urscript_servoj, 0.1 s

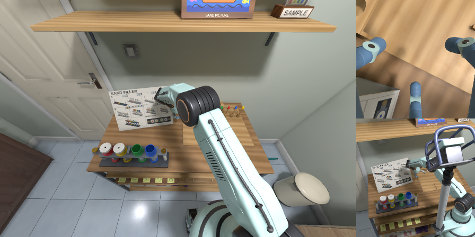R joints -28 56 67 -44 63 -124, 626 165 141, 26 -53 -81, -96 -2 -29, 86, tips 0 -51 147, 44 25 147, -44 25 147. Torso joints 320. Base. Head 0 50. Camera 45 210 768, 64 0 -77, 0 -100 0
servoj([-0.4821, 0.9838, 1.1725, -0.7652, 1.0909, -2.1688])
rq_move(101)
set_thumb([0.000, -0.051, 0.147])
set_index([0.044, 0.025, 0.147])
set_middle([-0.044, 0.025, 0.147])
set_torso([0.320])
set_base([0.000, 0.000, 0.0000])
set_head([-0.0003, 0.8710])

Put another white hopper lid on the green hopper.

servoj([-0.3936, 0.9393, 1.3507, -1.0620, 0.8188, -2.1957])
rq_move(100)
set_index([0.045, 0.025, 0.147])
set_middle([-0.045, 0.025, 0.146])
set_head([-0.0030, 0.8705])
